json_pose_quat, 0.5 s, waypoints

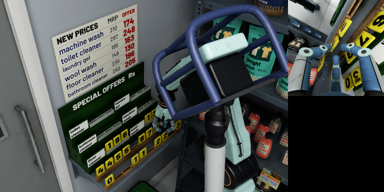R 369 -98 944, 0 0 -100, 100 0 0, 26, tips 0 -21 146, 18 11 147, -18 11 147. Base. Camera -254 697 1954, 54 -56 -63, -73 -69 0
{"arm": {"position": [0.369, -0.098, 0.944], "rotation": [0.000, -0.709, -0.705, 0.000], "gripper": 0.026, "thumb": [0.000, -0.021, 0.146], "index": [0.018, 0.011, 0.147], "middle": [-0.018, 0.011, 0.147]}, "base": [0.000, 0.000, 0.000]}

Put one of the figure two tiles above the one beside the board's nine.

{"arm": {"position": [0.368, -0.098, 0.923], "rotation": [0.001, -0.709, -0.705, 0.000], "gripper": 0.019, "thumb": [0.000, -0.017, 0.146], "index": [0.014, 0.008, 0.147], "middle": [-0.013, 0.008, 0.147]}}
